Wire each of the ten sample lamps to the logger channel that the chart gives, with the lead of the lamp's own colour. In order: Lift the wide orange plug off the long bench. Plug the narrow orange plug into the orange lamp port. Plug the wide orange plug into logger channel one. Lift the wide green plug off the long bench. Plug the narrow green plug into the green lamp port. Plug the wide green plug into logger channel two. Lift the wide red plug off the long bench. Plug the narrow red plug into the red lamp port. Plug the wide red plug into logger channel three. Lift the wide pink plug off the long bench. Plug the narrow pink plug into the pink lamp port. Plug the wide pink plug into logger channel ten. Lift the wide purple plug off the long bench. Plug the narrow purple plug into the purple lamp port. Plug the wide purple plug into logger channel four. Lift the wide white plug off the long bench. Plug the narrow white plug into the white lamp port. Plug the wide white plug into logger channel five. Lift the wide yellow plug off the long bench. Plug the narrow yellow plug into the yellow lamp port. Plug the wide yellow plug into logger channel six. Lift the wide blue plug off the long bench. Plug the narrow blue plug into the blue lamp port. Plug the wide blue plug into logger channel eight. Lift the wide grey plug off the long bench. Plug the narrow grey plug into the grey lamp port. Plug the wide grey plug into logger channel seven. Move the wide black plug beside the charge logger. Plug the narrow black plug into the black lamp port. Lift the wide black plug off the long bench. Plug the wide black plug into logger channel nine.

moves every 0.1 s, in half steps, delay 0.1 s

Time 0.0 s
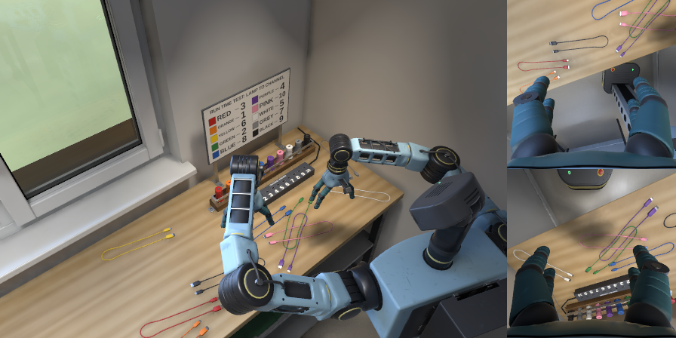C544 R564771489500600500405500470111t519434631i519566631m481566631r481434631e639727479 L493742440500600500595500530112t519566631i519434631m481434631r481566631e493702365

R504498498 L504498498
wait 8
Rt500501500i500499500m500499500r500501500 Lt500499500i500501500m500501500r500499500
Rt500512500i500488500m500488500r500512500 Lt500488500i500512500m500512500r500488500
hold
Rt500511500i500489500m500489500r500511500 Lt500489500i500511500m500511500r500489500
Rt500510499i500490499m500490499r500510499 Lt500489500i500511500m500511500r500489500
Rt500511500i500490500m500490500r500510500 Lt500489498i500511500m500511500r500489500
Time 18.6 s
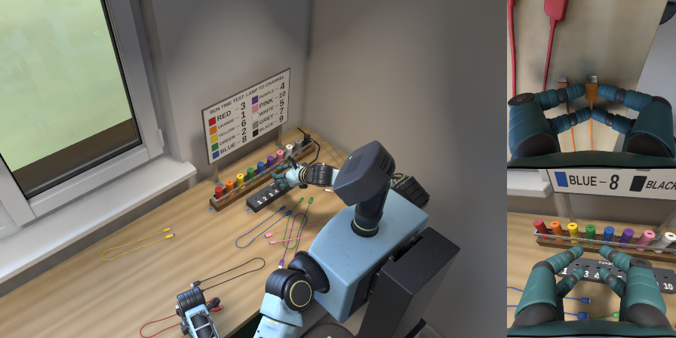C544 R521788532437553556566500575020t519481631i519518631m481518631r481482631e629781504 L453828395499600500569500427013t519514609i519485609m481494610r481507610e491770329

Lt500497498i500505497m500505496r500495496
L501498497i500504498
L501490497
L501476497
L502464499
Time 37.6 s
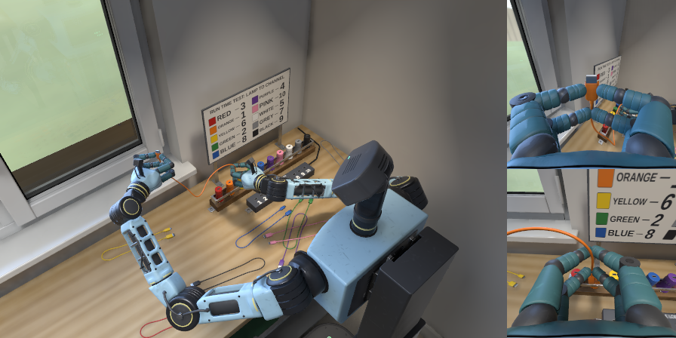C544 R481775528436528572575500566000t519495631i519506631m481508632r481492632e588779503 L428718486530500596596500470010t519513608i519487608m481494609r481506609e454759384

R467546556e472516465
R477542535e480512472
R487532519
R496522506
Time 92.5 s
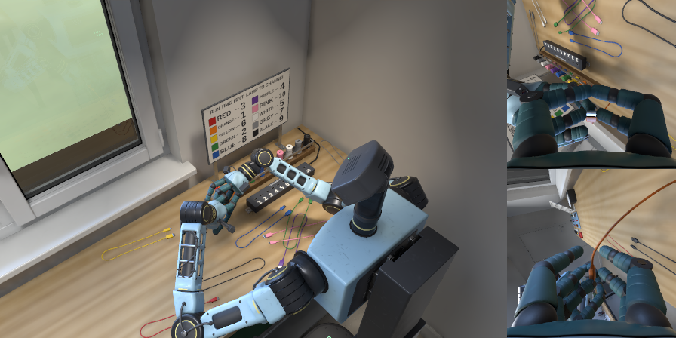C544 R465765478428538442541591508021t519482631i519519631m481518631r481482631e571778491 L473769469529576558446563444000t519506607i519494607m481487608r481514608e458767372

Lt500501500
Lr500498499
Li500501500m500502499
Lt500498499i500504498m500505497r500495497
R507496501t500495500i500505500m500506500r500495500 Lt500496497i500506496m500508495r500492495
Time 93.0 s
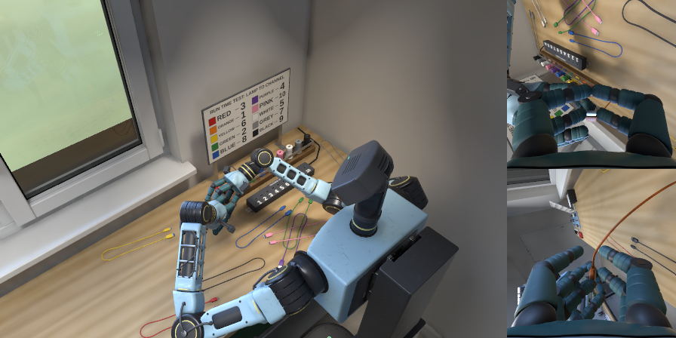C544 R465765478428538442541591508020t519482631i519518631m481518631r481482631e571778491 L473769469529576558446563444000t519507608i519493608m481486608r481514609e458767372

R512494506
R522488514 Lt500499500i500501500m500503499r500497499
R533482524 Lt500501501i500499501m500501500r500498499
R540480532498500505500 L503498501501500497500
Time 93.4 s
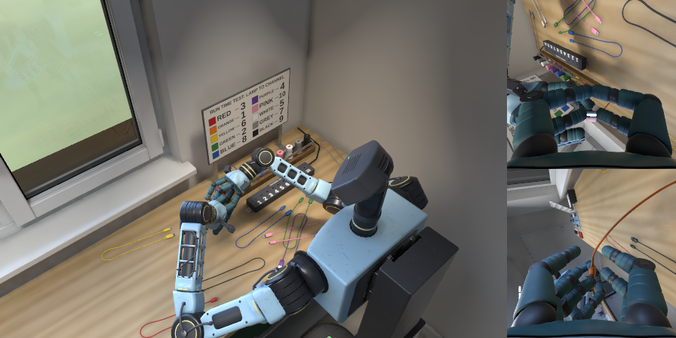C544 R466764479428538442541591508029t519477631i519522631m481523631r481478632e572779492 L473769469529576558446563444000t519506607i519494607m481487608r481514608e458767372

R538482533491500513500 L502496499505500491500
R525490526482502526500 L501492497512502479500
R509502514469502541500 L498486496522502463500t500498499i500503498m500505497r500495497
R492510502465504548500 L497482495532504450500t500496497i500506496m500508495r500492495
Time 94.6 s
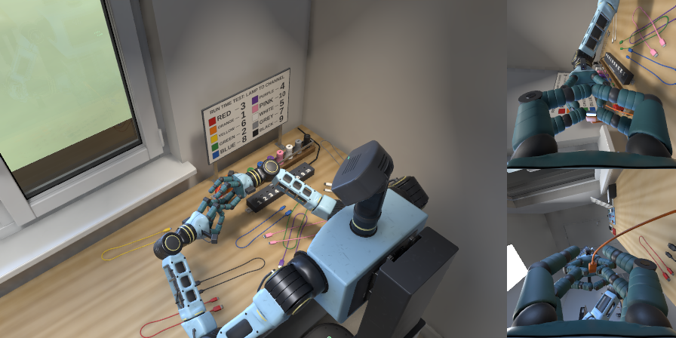C544 R467763482420496440507598484030t519477631i519523631m481524631r481477632e575788481 L471761467564516575499598479000t519507608i519493608m481486609r481514609e472784367

hold
Lt500499500i500501499m500503498r500497498
Lt500501501i500499501m500501500r500498499
hold
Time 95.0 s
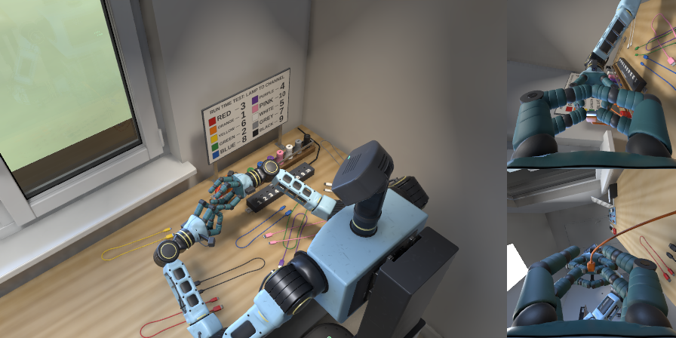C544 R466763482420496440507599484030t519477631i519523631m481524631r481477632e575788481 L470759466566503575511598487000t519506607i519494607m481487608r481514609e476787368

Lr500498499
L503498501m500502499
Lt500498498i500503497m500505496r500495497
Lt500496497i500506496m500508495r500492495
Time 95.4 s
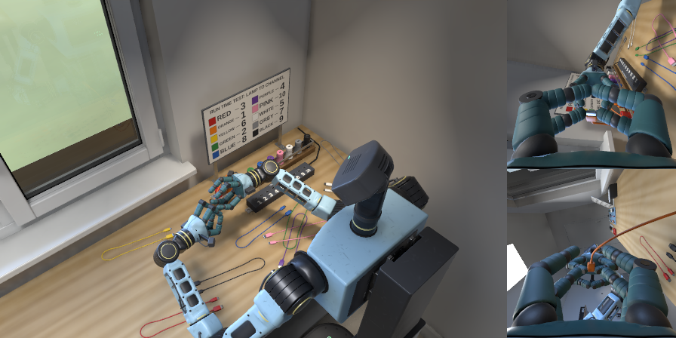C544 R466763482420496440507599484030t519477631i519523631m481524631r481477632e575788481 L470759466566502575511598487000t519507608i519493608m481486609r481514609e476787368

R498498496 Li500506496m500508495
R494498492499500498500 Lt500499500i500501499m500503498r500496498
R484498485 Lt500501501i500499501m500501499r500499499
R477498480498500496500
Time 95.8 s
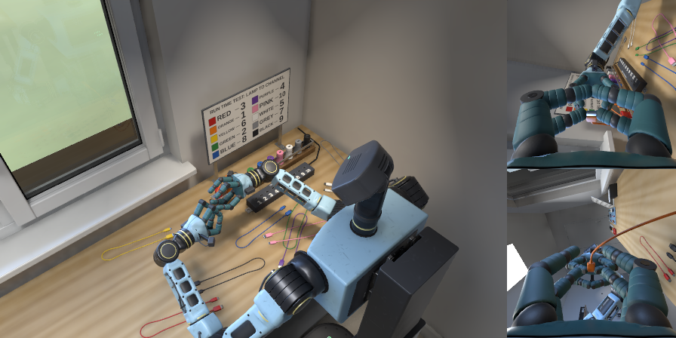C544 R466763482420496440507598484030t519477631i519523631m481524631r481477632e575788481 L470759467566502575511598487000t519506607i519494607m481487608r481514609e476787368

R474498477 Li500499500
R474496477 Li500501500m500502499r500498499
R481498483 Lt500498498i500503498m500504497r500495497
R488498488 Lt500496497i500506496m500507495r500492495
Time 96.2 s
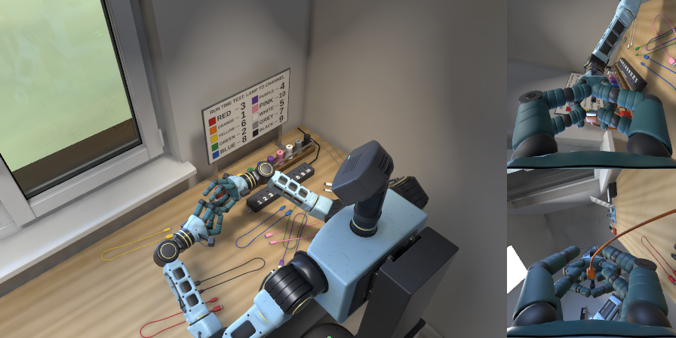C544 R462763478420497440509598483030t519477631i519523631m481524631r481477632e572786480 L470759467566502575511598487000t519507608i519493608m481486608r481514609e476787368

R495498494 Lm500508495
Lt500499499i500501499m500503498r500497498
Lt500501501i500499501m500501500r500499500
hold
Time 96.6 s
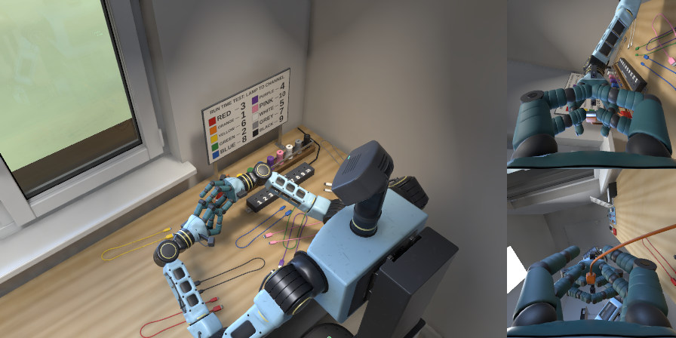C544 R460762477420497440509598483030t519477631i519523631m481524631r481477632e571786479 L470759467566502575511598487000t519506607i519494607m481487608r481513608e476787368

Lr500498499
Lt500499499i500501499m500503498r500497498
Lt500497498i500504497m500506497r500494496
R502498499501500497500 Lt500496497i500506495m500508495r500492495
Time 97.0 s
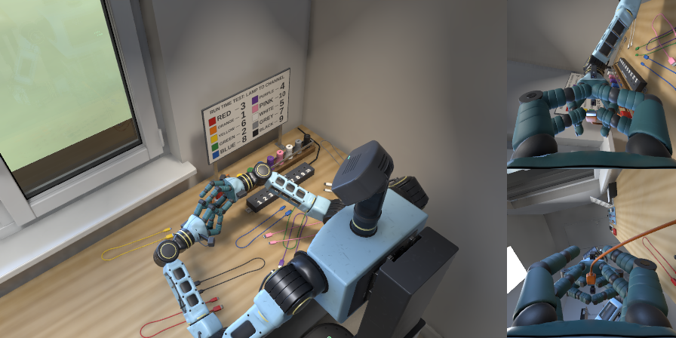C544 R460762477420497440509598483030t519477631i519523631m481524631r481477632e571786479 L470759467566502575511598487000t519507608i519493608m481486609r481514609e476787368

R503496501503498496500t500505500i500495500m500495500r500506500 Lt500497498i500504497m500506496r500494496
Lt500501500i500499500m500501499r500498499
Rt500505500i500495500m500495500r500506500
Rt500505500i500495500m500495500r500506500
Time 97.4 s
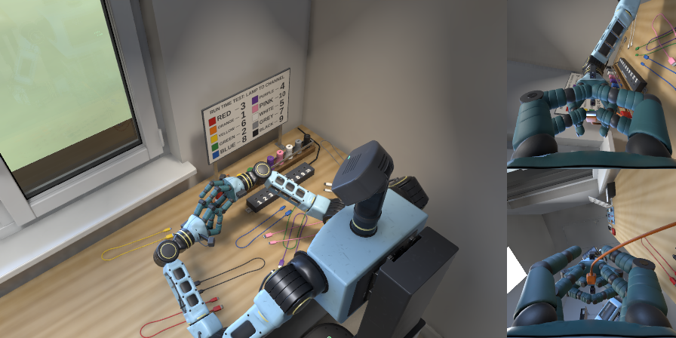C544 R459762477421499439510598484024t519480631i519520631m481521631r481480632e570785480 L470759467566502575511598487000t519506608i519494607m481486608r481514608e476787368

R502498499t500505500i500495500m500495500r500506500 Lr500498499
Rt500505500i500495500m500495500r500506500 Lt500498499i500503499m500505498r500496498
Rt500505500i500495500m500495500r500506500 Lt500496498i500506497m500508496r500493496
Rt500505500i500495500m500495500r500506500 Li500506496m500508495r500492495
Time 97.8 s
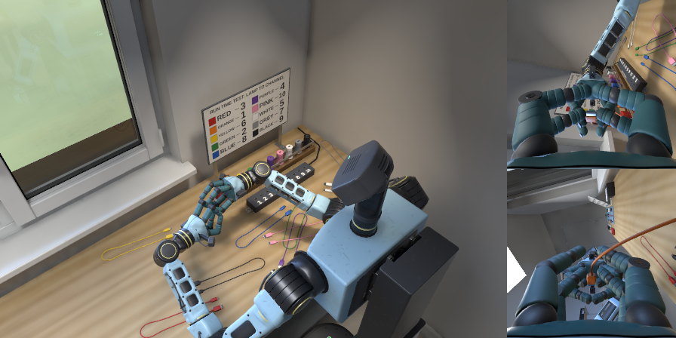C544 R459762477421499439510598485013t519486631i519515631m481516631r481487632e570785480 L470759467566502575511598487000t519507608i519493607m481486608r481514609e476787368

Rt500505500i500495500m500495500r500506500 Lt500499500i500501499m500503498r500496498
Rt500505500i500495500m500495500r500504499 Lt500501500i500499500m500501499r500499499
Rt500505500i500495500m500495500r500501499
Rt500505500i500495500m500500499 Lr500498499
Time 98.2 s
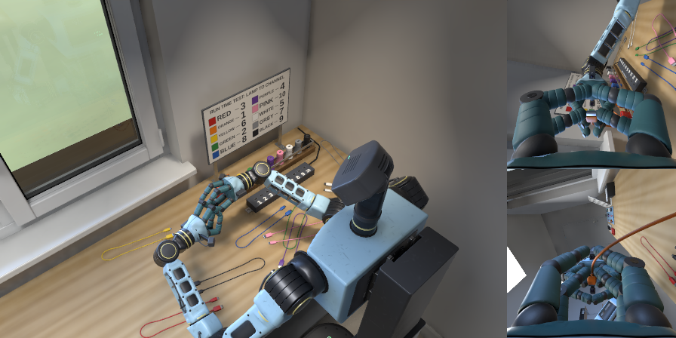C544 R459762477421499439510598485002t519491631i519510631m481511631r481491632e570785480 L470759466566502575511598487000t519507608i519494607m481486608r481514609e476787368

Rt500505500i500495500m500500499 Lt500499500i500501500m500503499
Rt500506500i500494500 Lt500497499i500504498m500506497r500494497
Ri500493499 Lt500496497i500506496m500508495r500492495
Rt500503499i500495498m500498500r500503499 Lt500497498i500504497m500506496r500493496
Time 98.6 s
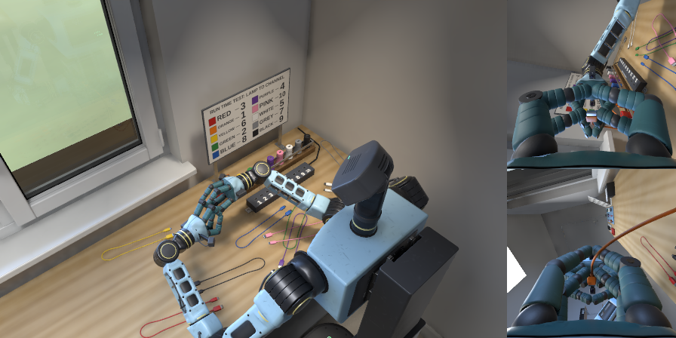C544 R459762477421499439510598485000t519495632i519508632m481511631r481490631e570785480 L470759466566502575511598487000t519507608i519493608m481486608r481514609e476787368

Rt500507497i500489495m500492498r500509497 Lt500501500i500499500m500501499r500498499
Rt500511494i500483491m500486495r500515494 Lt500501501
Rt500514492i500479489m500483492r500518491
Rr500518491
Rt500513493m500484492 Lt500498498i500503498m500505497r500495497
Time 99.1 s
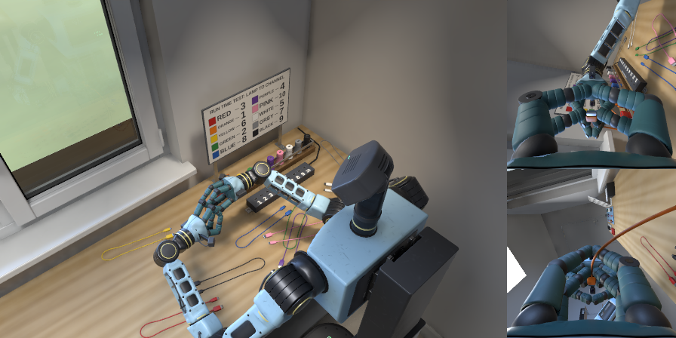C544 R459762477421499439510598485000t519496632i519507632m481509631r481492631e570785480 L470759466566502575511598487000t519507608i519493607m481486608r481514609e476787368

Lt500496497i500506496m500508495r500492495
hold
Lt500498499i500503498m500505497r500494496
Lt500501501i500499501m500501500r500498499
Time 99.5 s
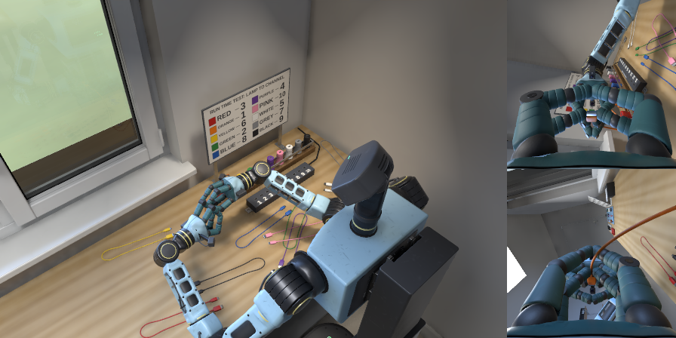C544 R459762477421499439510598485000t519497632i519507632m481509631r481492631e570785480 L470759466566502575511598487000t519506607i519494607m481487608r481514609e476787368

hold
Lt500502501i500498501m500501500r500499499
Lt500504501i500495501m500499500r500500499
Lt500508501i500491501m500497500r500503500
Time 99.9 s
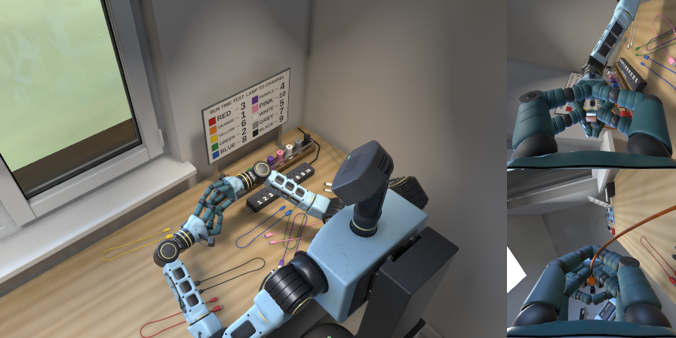C544 R459762477421499439510598485000t519497632i519507632m481509631r481492631e570785480 L470759466566502575511598487000t519508608i519493608m481486609r481514609e476787368

Lt500509500i500490501m500496500r500503500
Lt500507500r500503500
hold
hold
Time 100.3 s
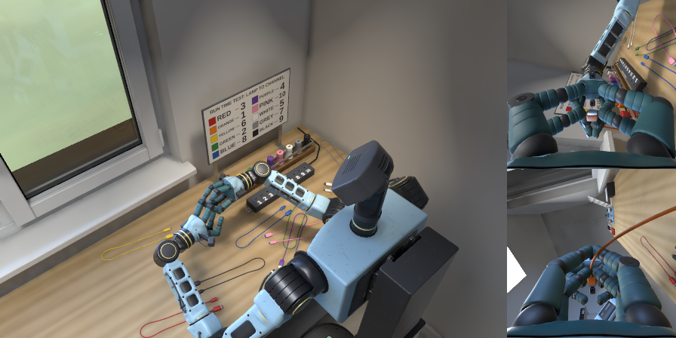C544 R459762477421499439510598485000t519497632i519507632m481509631r481492631e570785480 L470759467566502575511598487017t519516609i519484609m481483609r481517609e476787368

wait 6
L498498492
R503498501502500499500 L490498485
R503500505510500498500 L476498467
R502502514522502496500 L463498455
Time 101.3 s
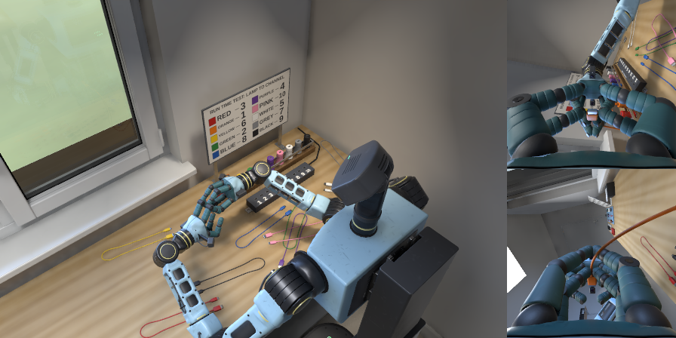C544 R459762477421499439511598485000t519497632i519507632m481509631r481492631e570785480 L470759466566502575511598487020t519518609i519482609m481482609r481518609e476787368

R501504526548504493500 L456498444
R501506539568506490500 L455496442
R499508549586506486500 L461496450
R499510554594508484500 L473496462
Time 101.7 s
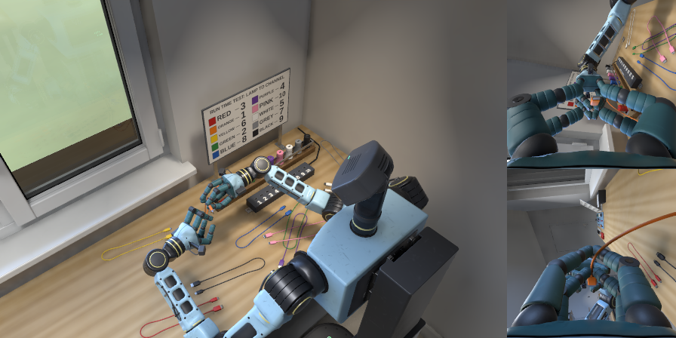C544 R459763480420514442514599504000t519497632i519507632m481509631r481492631e570782485 L463759458566502575511598487020t519518609i519482609m481482609r481518609e475786365

R496512553599508484500 L486498471500508500500
R495512551601508483500 L497500470502516499500e487488500
R494514549602508483500 L504504458502532499500
R496516548602510483500 L509508445501544497500
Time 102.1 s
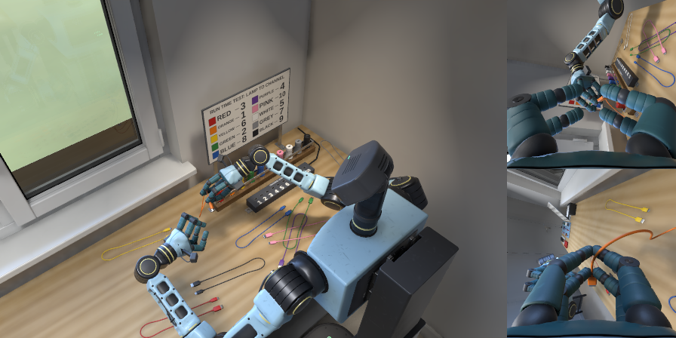C544 R458766489421547461523583551000t519497632i519507632m481509631r481493631e569774495 L459759452568502573511598487020t519518609i519482609m481482609r481518609e474784363

R495518545601508483500 L510510433501556497500
R496520544601510483500 L511510430503558496500
R504520547594512484500 L511508439502550499500
R519518553584516487500e500472520 L510504455502538499500
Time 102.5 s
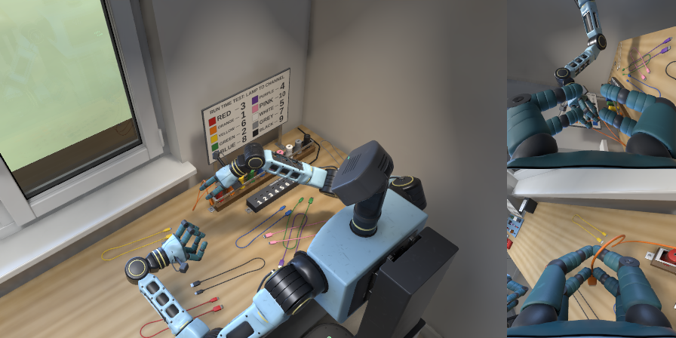C544 R457770497426567496533541585000t519497632i519507632m481509631r481493631e567766500 L460760443584500553509598485020t519518609i519482609m481482609r481518609e470781366

R547510571562526491500 L508502474500524500500
R577502588542536496500
R602496604522544500500 L505498496
R618492610513548505500e575520542
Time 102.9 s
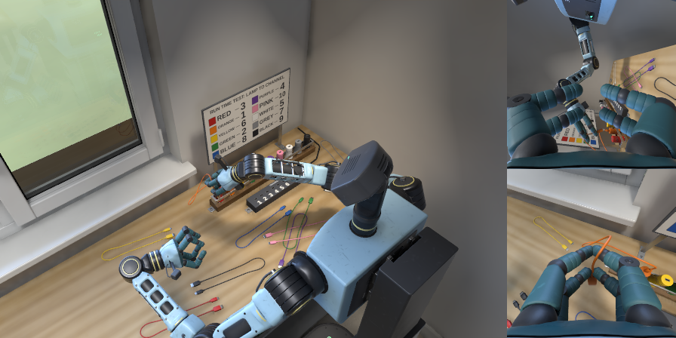C544 R462772508432566531545504589000t519497632i519507632m481509631r481493631e570763504 L461761437592499539507598484020t519518609i519482609m481482609r481518609e468780368

R624494607509548509500e583522540 L504498498
R622498595513548514500e589524533
R615512565524540526500e601540521
R605528534535532537500
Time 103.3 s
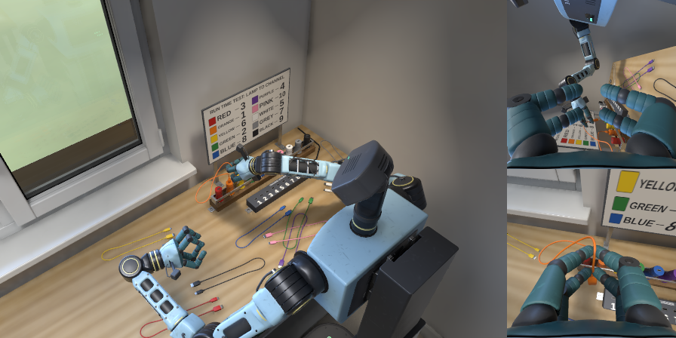C544 R481771525440560552566500575000t519497632i519507632m481509631r481493631e583767510 L461761437592499538507598484020t519518609i519482609m481482609r481518609e468780369

R591546506542522542500e610576481
R575560491544514541500e600590455
R553576486532508531500e580592436
R533590486523506520500e559586423
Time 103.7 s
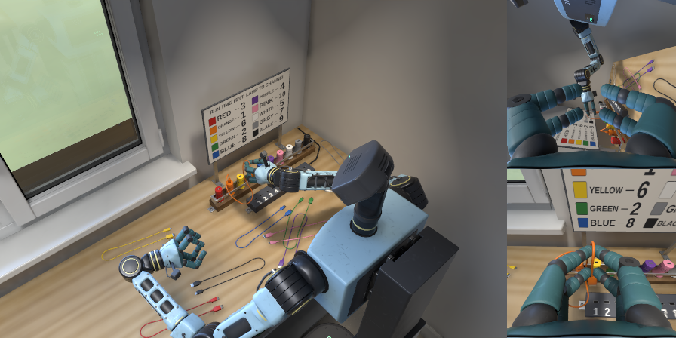C544 R495776529439536571576500565000t519497632i519507632m481509631r481493631e600777509 L461761437592499538507598484020t519518609i519482609m481482609r481518609e468780369

R518594491e538574420
R510590493e526562424
R505570497e515546438
R505550497e510532455
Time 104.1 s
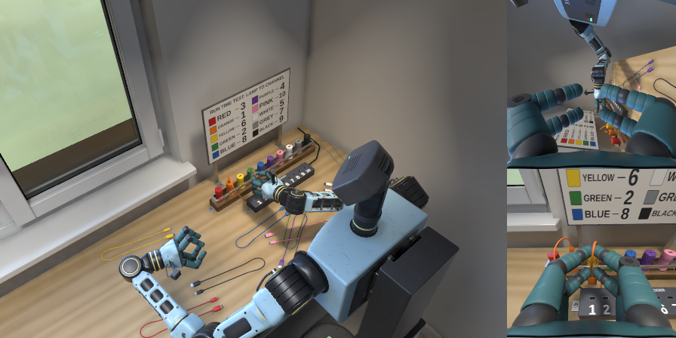C544 R499789528439523575578500563000t519497632i519507632m481509631r481493631e608789497 L461761437592499538507598484020t519518609i519482609m481482609r481518609e468780369

Re505518473
R504512500
hold
hold
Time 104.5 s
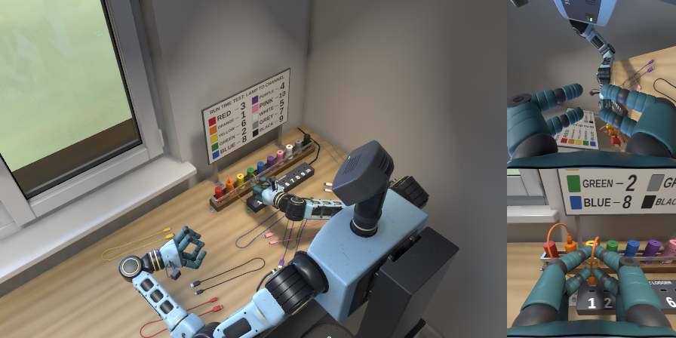C544 R499796528439523576578500563000t519497632i519507632m481509631r481493631e609793492 L461761437592499538507598484020t519518609i519482609m481482609r481518609e468780369

hold
R504504498
R505508496499500503500e503510483
R506518495497500504500e505514473
R506522495e505518469
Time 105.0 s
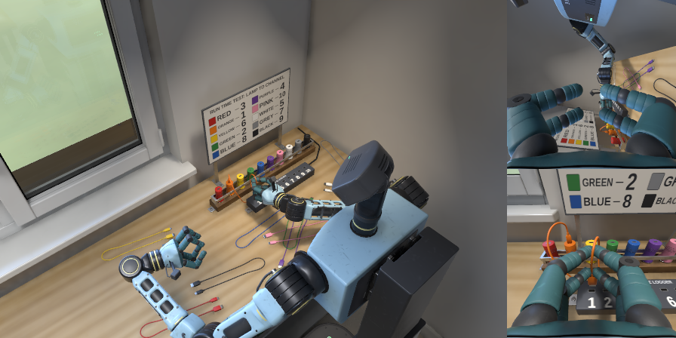C544 R499796528439523576578500563000t519497632i519507632m481509631r481493631e609794491 L461761437592499538507598484020t519518609i519482609m481482609r481518609e468780369

R505520497497502504500e503516470
R503516501e499514474
R501512502e498512477
R501508502e496510478
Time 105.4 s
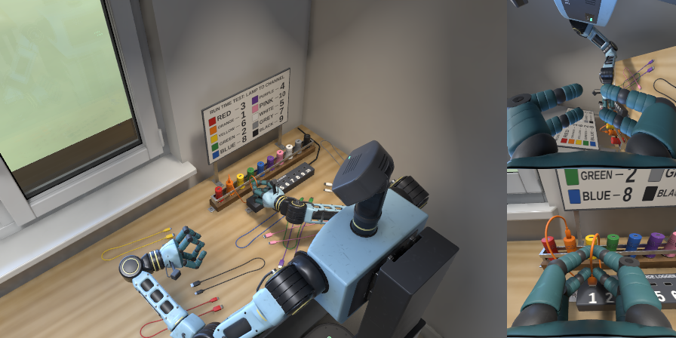C544 R500800527439523576578503563000t519497632i519507632m481509631r481493631e610796486 L461761437592499538507598484020t519518609i519482609m481482609r481518609e468780369

R501508502e496510478
R501506502e496508478
R500506504e497508479
R499506503e496508478
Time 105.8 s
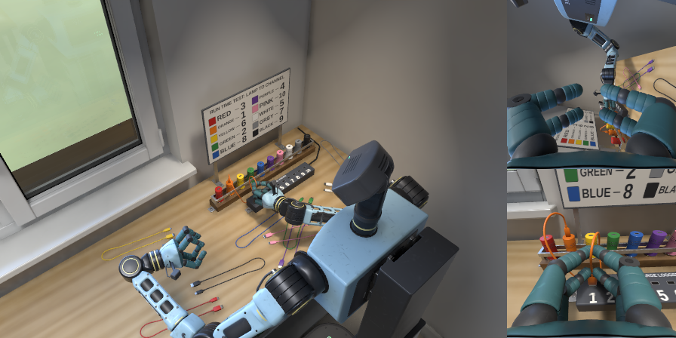C544 R500801528439523576578503562000t519497632i519507632m481509631r481493631e609798483 L461761437592499538507598484020t519518609i519482609m481482609r481518609e468780369

R501508502e496508478
R503510501e498508477
R502512499e498510477
R503512501e498508477
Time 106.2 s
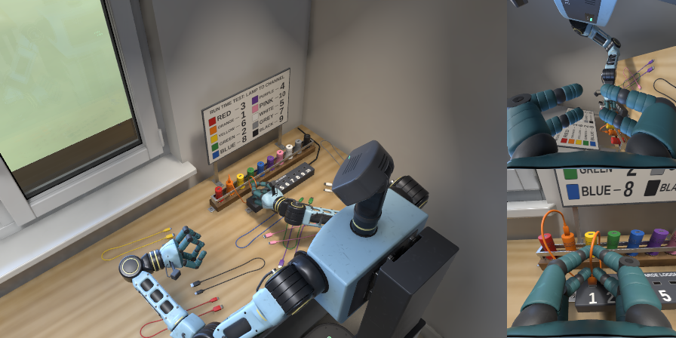C544 R499802528439523576578503562000t519497632i519507632m481509631r481493631e609799479 L461761437592499538507598484020t519518609i519482609m481482609r481518609e468780369

R503516501e498506481
R501518502
R501522502
R501524502
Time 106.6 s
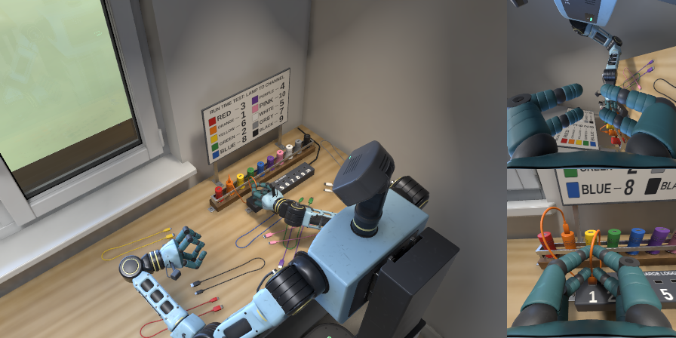C544 R499804528439522576578503562000t519497632i519507632m481509631r481493631e608800476 L461761436592499538507598484020t519518609i519482609m481482609r481518609e468780369

hold
hold
R504508500
R504502498
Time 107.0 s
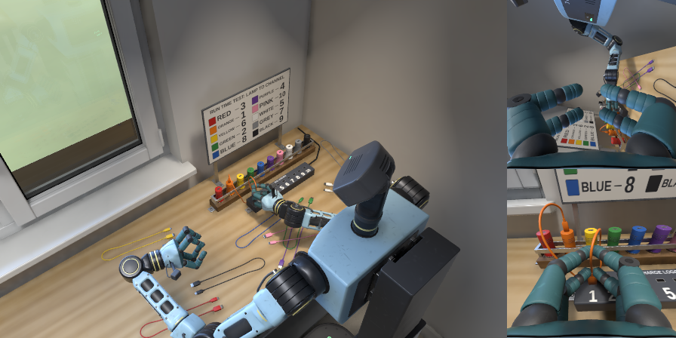C544 R499805528439522576578503562000t519497632i519507632m481509631r481493631e608800476 L461761436592499538507598484020t519518609i519482609m481482609r481518609e468779369

R504498498
R504496498
hold
hold
